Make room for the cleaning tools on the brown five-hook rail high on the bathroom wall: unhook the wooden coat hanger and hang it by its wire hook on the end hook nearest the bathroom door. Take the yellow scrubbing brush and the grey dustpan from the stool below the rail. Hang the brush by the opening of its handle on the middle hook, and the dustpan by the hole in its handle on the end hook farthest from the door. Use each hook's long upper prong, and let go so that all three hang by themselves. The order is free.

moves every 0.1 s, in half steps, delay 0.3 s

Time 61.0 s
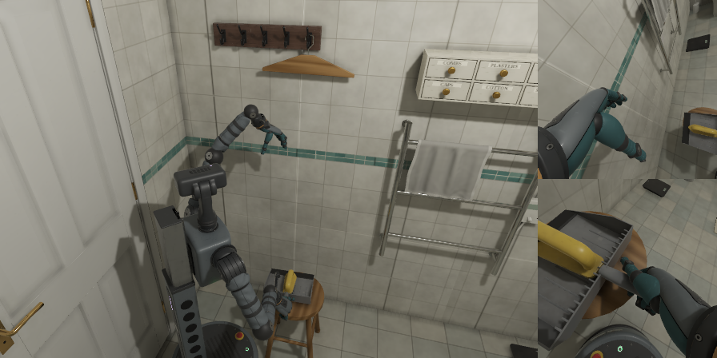C532 R515868538471588537593535488000t565596579i522552594m506535563r488534555l472546578e496798459 L509684612500600500413500450096t515512623i521394624m504394625r487393622l472396602e442683591

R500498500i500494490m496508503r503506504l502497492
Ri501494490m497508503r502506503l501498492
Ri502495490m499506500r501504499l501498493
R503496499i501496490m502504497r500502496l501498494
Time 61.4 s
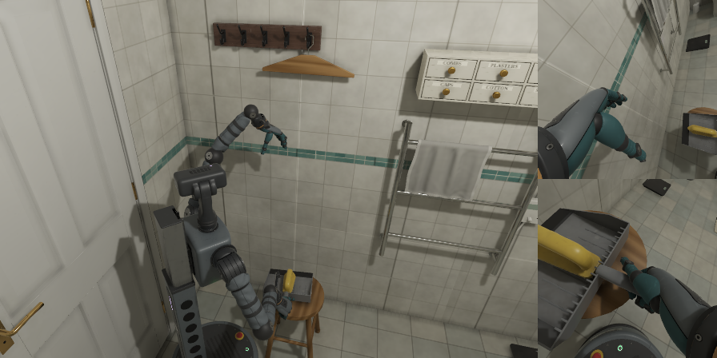C532 R514868538471588537593535488000t565596580i521547588m506537566r490537560l474542569e496797459 L509684612500600500413500450096t515512623i521394624m504394625r487393622l472396602e442683591

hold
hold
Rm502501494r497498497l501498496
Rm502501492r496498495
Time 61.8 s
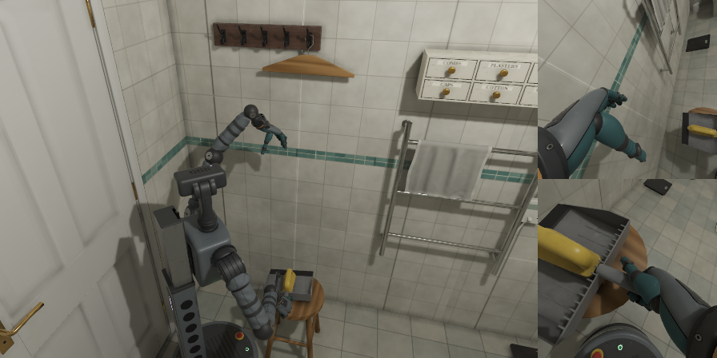C532 R515867539470588537593536489000t565596579i522541581m503540568r492539562l475540560e496797459 L509684612500600500413500450096t515512623i521394624m504394625r487393622l472396602e442683591

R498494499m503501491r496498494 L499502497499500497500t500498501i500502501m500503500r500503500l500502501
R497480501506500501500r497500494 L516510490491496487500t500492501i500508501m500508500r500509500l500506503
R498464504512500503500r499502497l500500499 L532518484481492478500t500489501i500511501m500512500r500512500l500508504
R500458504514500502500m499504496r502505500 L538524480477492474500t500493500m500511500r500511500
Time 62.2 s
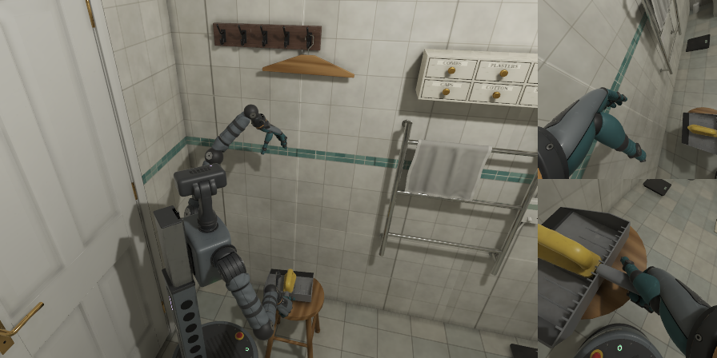C532 R515867538471588536593536489000t565596579i522539579m506538565r489536558l476537555e496797459 L509685612500600500413500450096t515512623i521394624m504394625r487393622l472396602e442683592

R506454501514500502500 L540526479478492472500t500495500i500504500m500505500r500505500l501505502
R521444497513492501500m497505501r503504505 L539522478478492472500t500495501i500502500r500503500
R536436492509484500500m497507502r502504506 L537518482478492472500t500483501i500509501m500504500l500502501
R547434489506480501500m497507502r502504505 L535516485478492472500t500496500i500501500m500501500e481516527
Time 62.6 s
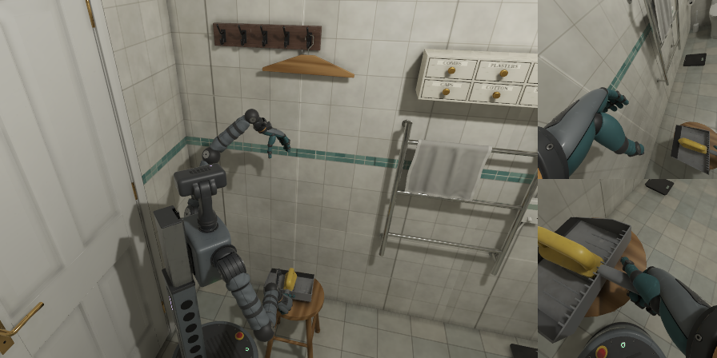C532 R515860539468585542592539491000t565596580i522540580m507537564r489536556l476537554e497795455 L517689608516598486417506445080t515502624i521406625m504406625r488406622l472404606e436686599

R552432487504478500500r500504503 L533512486478492472500t500490500i500505500m500504500e481516522
R555432486504478500500m499505498r499502499 L532510488476492471500t500508499i500497499m500499500e486518522
R554432487504476500500m501503496r498499496 L533510491478492472500
R556434488503476499500 L528506495478492472500
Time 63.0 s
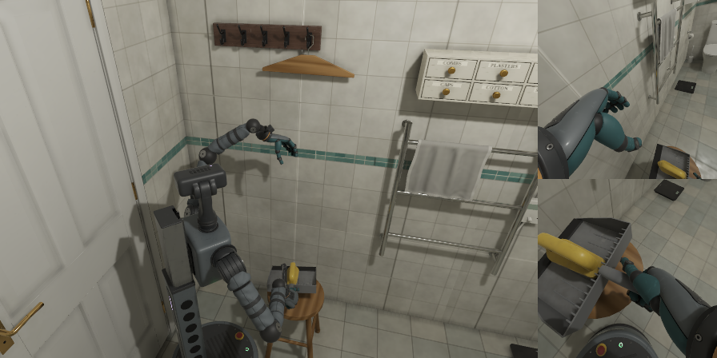C532 R522848538463583542592540502000t564596580i522541580m504539567r491539562l476537554e504788451 L526693604535590474422513439065t515491625i521411626m504409625r488408622l472406607e432689604

R555432490504478500500m503501495r499495496 L523504497478492472500t500503500i500499500
R555432490504478500500m504502493r500494497 L521504498478492472500
R554432492504478500500m504502492r500494497 L522502499478492472500
R555432495504478500500r501497499 L521502503478490472500
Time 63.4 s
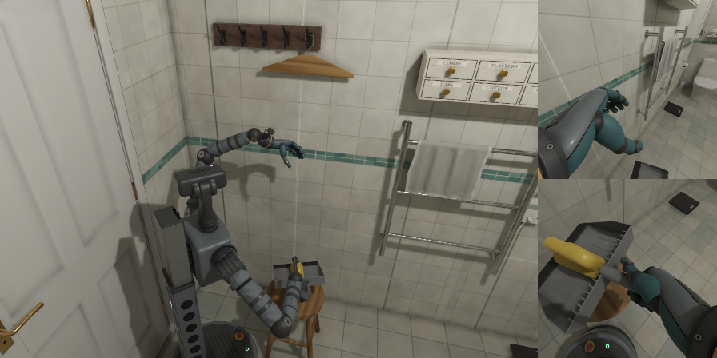C532 R534834534456583534590540518000t564596580i522542580m504539567r490540559l476537554e513778448 L534694602555574462429518432074t515497624i521409625m504408625r488408622l472406607e429693609

R554432496507476499500m500503495r501501501e527470517 L516500507478490472500e498516514
R554432498507476499500m498504498r500504502 L512498508478492472500e499520517
R554432498506478501500 L510500511477492474500e502522519
R554432498506478501500 L508500512477492474500e505524518
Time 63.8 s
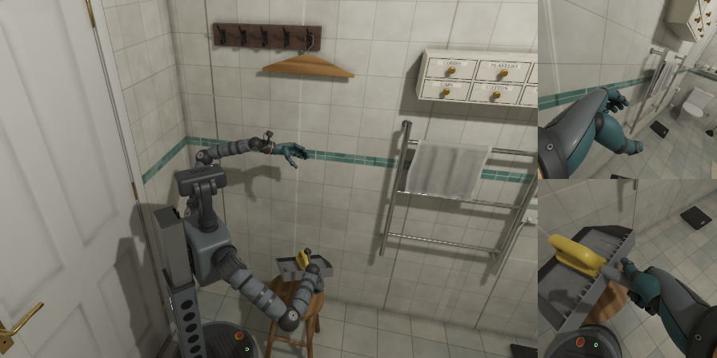C532 R548817532450583526584540535000t564596580i522541579m508537564r490533556l476537554e521769451 L541694602573551455439520423075t515498625i521408625m504408625r488408622l472406607e426697613

R549436498504478500500 L505502513478492472500
R527460499504486500500 L503502512476492471500
R506486501 L501500518476492471500
L497500521478492472500
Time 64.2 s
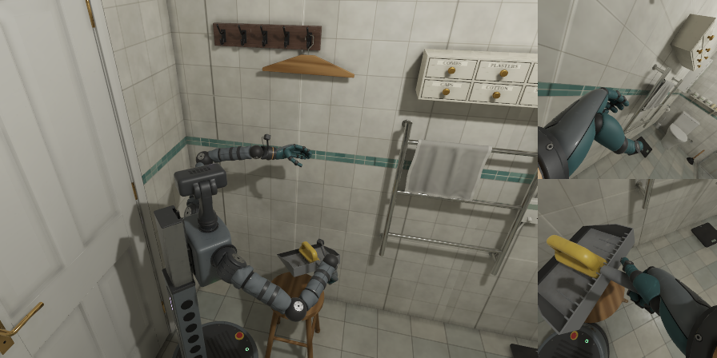C532 R559805532446582519578540549000t564596580i522541579m506537565r490537558l476537554e526764457 L544693605583530453446518417075t515498625i521408625m504408625r488408622l472406607e426700616

Rm499504498 L496500523478492472500e523576531
Rm498505499 L493500525478492472500e527584528
Rm498505500 L490504526478492472500e524580520
R498496499m499505499r500501501 L488506525478492472500e525584513
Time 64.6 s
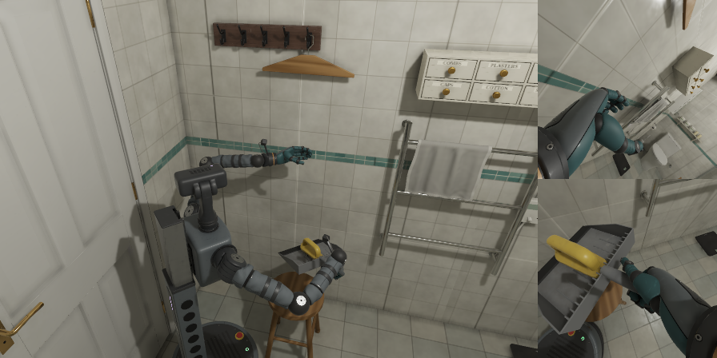C532 R563800532445582516575539554000t564596580i522541579m506537565r490537558l476537554e528763460 L545693608589503455455513412075t515498625i521408625m504408625r488408622l472406607e428712622

Rr501502501 L486508526479492473500e532600508
R498496499m501504498r501502501e500498500 L484510530479492473500e534610498
Re502504505 L481514531478492472500e534612487
L479516532476492471500e538612475
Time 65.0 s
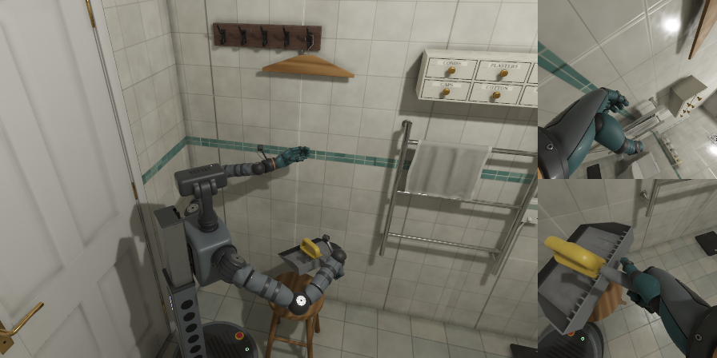C532 R563800532445582516575539553000t564596580i522541580m504539567r490537558l476537554e528763460 L543693614590477462463506408075t515498625i521408625m504408625r488408622l472406607e432730627

L475516535476492471500e536608464
L473522536478492472500e535606452
L472524538478492472500e535600443
L472526538476492471500e537590433
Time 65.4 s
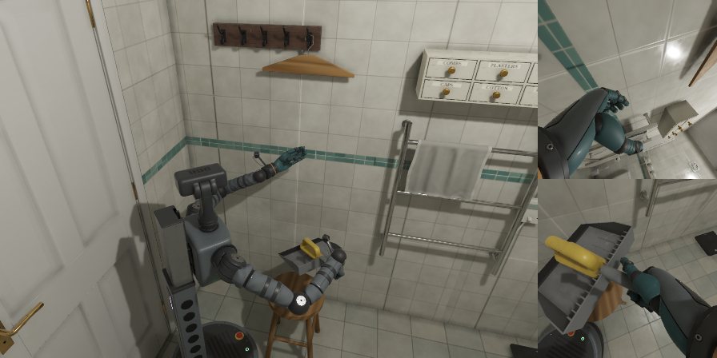C532 R563800532445582516575539553000t564596580i522541580m505539567r491539560l476537554e528763460 L539695621584453473469498405075t515498625i521408625m504408625r488408622l472406607e439754625

L473526536478492472500e540578426
L480518524484494482500e529548445
L490506508e515518476
Le507502494
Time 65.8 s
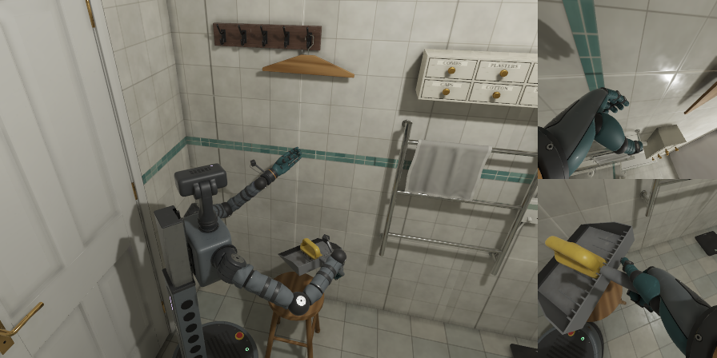C532 R563800532445582516575539553000t564596580i522541580m505539567r491539560l476537554e528763460 L533699630573433488473487405075t515498625i521408625m504408625r488408622l472406607e446775613

hold
L498498499
hold
hold
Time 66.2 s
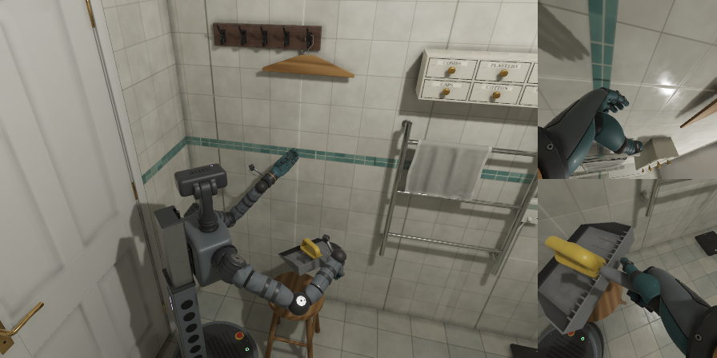C532 R563800531445582516575539553000t564596580i522541580m505539567r491539560l476537554e528763460 L531701634568427495474483405075t515498625i521408625m504408625r488408622l472406607e449782606

R496498500 L496496498
hold
L496498500
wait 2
R498496499516496509500
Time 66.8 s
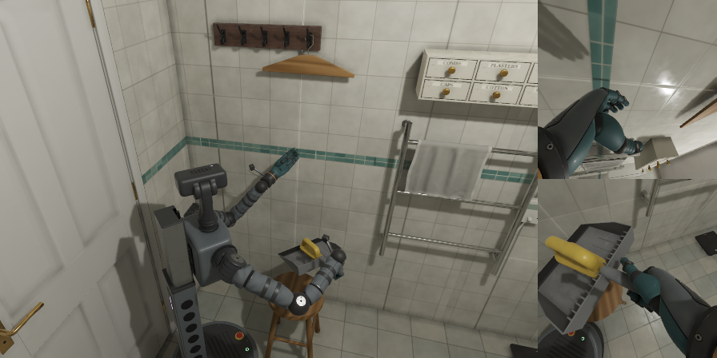C532 R562800532445582516575539553000t564596580i522541580m505539567r491539560l476537554e528763460 L531701634568427495474483405075t515498625i521408625m504408625r488408622l472406607e450782607

R496496498528494520500
R496496498534492522500m500503496r499498499
R496498498530492520500m500503495r498497498
R496498500520496514500m500502494
Rr500500499
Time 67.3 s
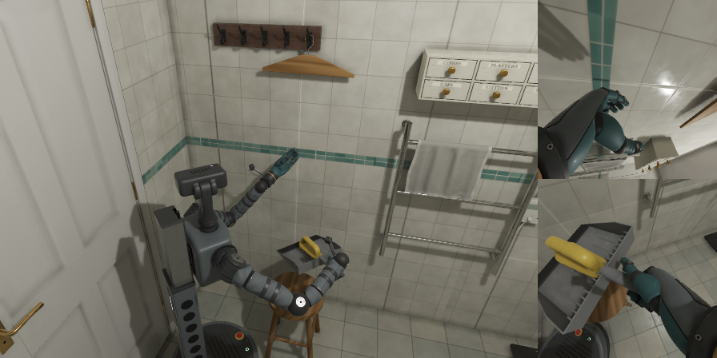C532 R562800532439576522571539559000t564596580i522541580m505539567r491539560l476537554e527764460 L531701634568427495474483405075t515498625i521408625m504408625r488408622l472406607e449782607

Rr501501500
Rm499504497r501501501
hold
R498492499 L496496498
